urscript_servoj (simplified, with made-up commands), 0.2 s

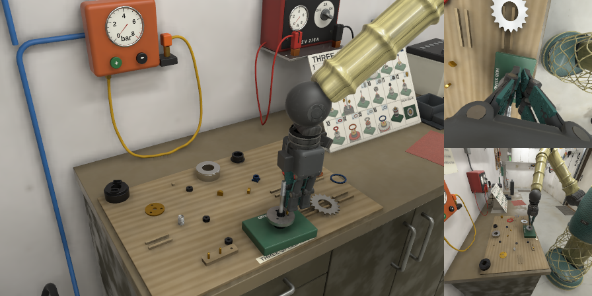R joints 151 33 22 128 -56 -48 172, 570 -221 96, -1 0 -100, -86 51 1, 4. Torso joints 591. Camera 251 449 654, 53 -68 -51, -78 -62 1
servoj([2.6400, 0.5703, 0.3823, 2.2330, -0.9726, -0.8458, 2.9959])
rq_move(246)
set_torso([0.591])

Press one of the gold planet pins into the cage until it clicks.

servoj([2.6435, 0.5435, 0.3569, 2.2357, -0.9558, -0.8103, 2.9795])
rq_move(254)
set_torso([0.590])
